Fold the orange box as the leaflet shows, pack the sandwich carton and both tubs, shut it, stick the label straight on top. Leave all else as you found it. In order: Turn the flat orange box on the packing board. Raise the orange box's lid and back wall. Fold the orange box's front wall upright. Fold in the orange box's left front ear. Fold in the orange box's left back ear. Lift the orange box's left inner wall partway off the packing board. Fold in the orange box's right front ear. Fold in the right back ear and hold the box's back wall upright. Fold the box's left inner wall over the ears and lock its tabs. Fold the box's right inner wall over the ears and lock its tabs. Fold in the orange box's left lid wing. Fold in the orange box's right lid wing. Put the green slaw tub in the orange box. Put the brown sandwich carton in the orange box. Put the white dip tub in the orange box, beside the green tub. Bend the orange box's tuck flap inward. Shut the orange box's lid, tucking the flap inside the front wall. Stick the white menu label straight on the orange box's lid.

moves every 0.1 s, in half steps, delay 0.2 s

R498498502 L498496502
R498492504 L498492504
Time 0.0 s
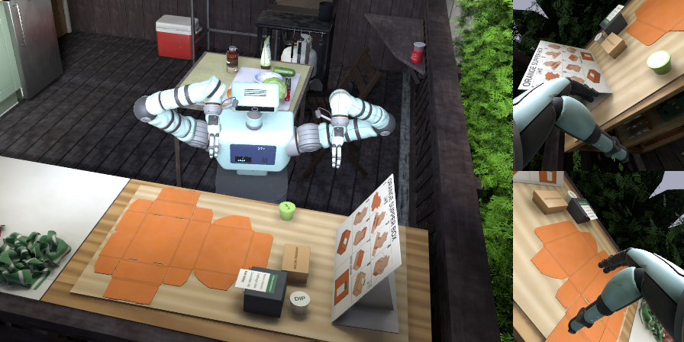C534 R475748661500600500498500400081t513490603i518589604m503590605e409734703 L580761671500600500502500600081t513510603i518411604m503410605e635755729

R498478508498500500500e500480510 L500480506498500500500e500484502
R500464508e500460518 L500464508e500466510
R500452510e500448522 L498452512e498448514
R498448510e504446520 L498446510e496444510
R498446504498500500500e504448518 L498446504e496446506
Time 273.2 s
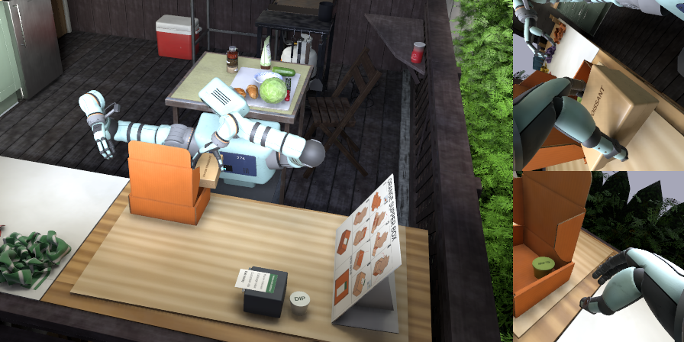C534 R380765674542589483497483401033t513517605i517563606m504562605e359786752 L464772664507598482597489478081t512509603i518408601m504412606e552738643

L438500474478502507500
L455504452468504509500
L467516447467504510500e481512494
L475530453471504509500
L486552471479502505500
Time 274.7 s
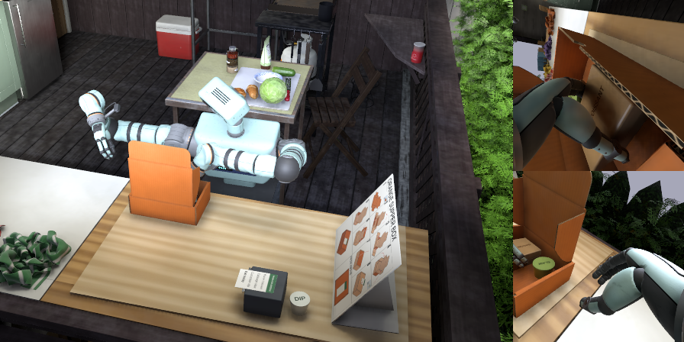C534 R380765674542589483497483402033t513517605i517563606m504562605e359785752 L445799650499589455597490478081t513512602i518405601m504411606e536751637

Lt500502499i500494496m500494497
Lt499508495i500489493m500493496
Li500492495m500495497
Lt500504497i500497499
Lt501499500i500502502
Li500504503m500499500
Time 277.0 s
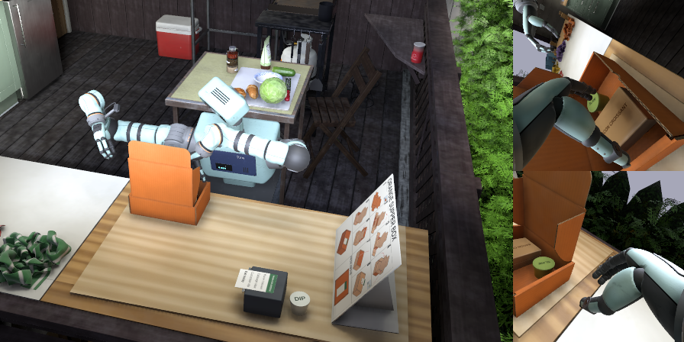C534 R380765674542589483497483402033t513517605i517563606m504562605e359785752 L454778659497597475598498482081t512515602i517405602m503407604e544742641

L613484472506494500500
L603486450501488499500
L594488431500480500500
L577490414499470501500
L564488402496462502500
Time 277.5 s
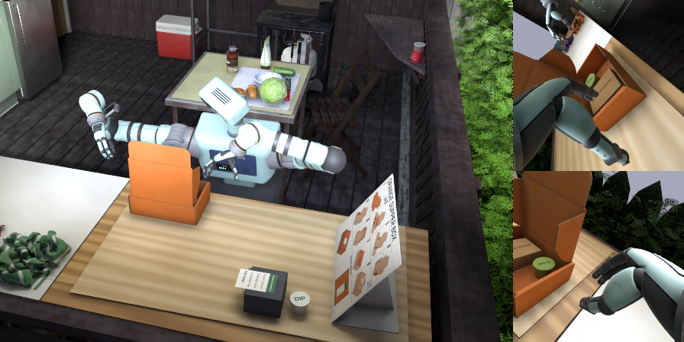C534 R380765674542589483497483402033t513517605i517563606m504562605e359786752 L483773651497598482600502491081t512513601i517411604m503407604e575746645

L558488396496460502500
L556490395496458502500
L561492396495458503500
L565496397495458503500
L568502400495458503500
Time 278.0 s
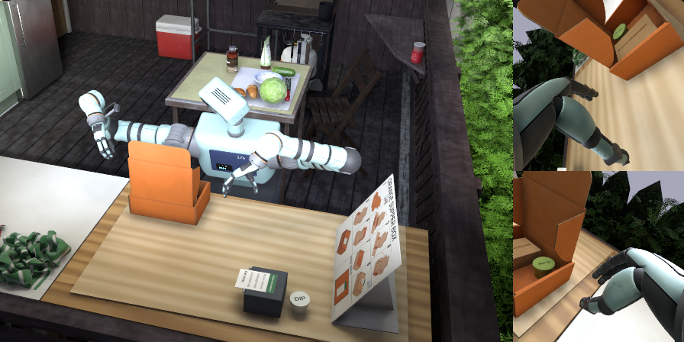C534 R380765674542589483497483402033t513517605i517563606m504562605e359786752 L499771624501598480596505526081t512513601i517411604m503407604e590750651

L571508403493458502500
L573512404493458502500e513506509
L573512404495458503500e507506504
L573510404495458503500
L574512405495458503500
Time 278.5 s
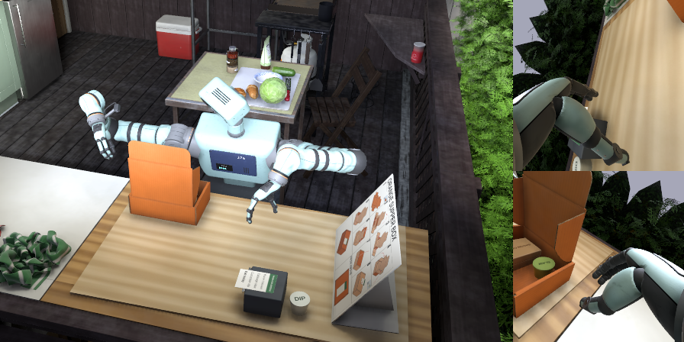C534 R380765674542589483497483402033t513517605i517563606m504562605e359786752 L520773594506597477577510563081t512513601i517411604m503407604e595754655

L574512405493458502500
L573510404493458502500
L571512405495458503500
L568514403495460503500
L552516397493466502500
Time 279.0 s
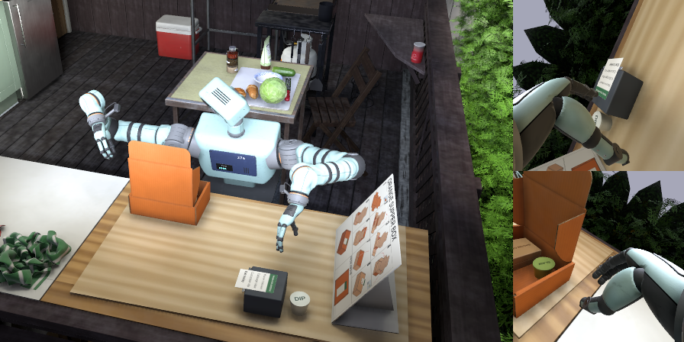C534 R381765674542589483497483402033t513517605i517563606m504562605e359786752 L537776570511597478550514585081t512513601i517411604m503407604e594756652

L532518392494474500500
L508516395496486499500
L492516401
L489514431
L494508473
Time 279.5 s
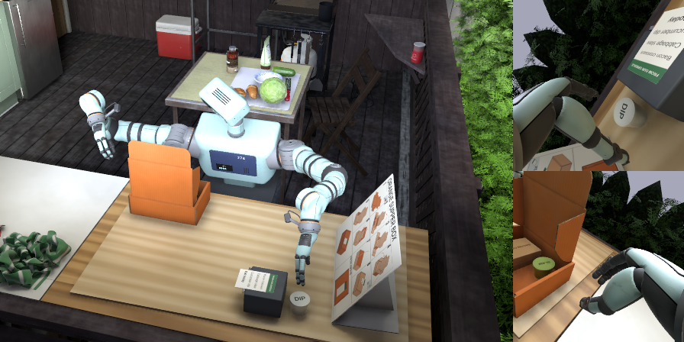C534 R381765674542589483497483401033t513517605i517563606m504562605e359786752 L545781539514597479530516594081t512513601i517410604m503407604e570761637

hold
hold
L503498503499498499500
hold
L500506503
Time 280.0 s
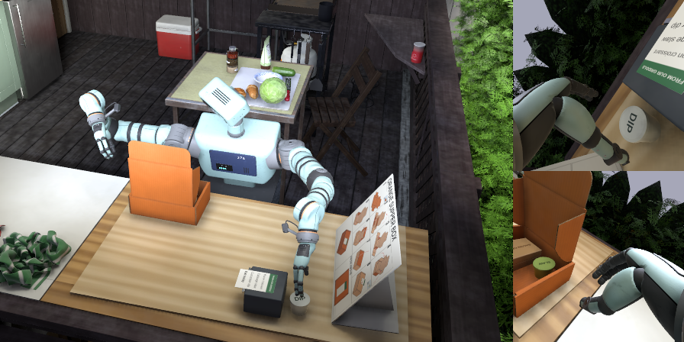C534 R381765674542589483497483402033t513517605i517563606m504562605e359786752 L545782535515596478529517594081t512513601i517410604m503407604e565762635

L503532503
L503558503
L504566501e517526499
L503560503
L502546504
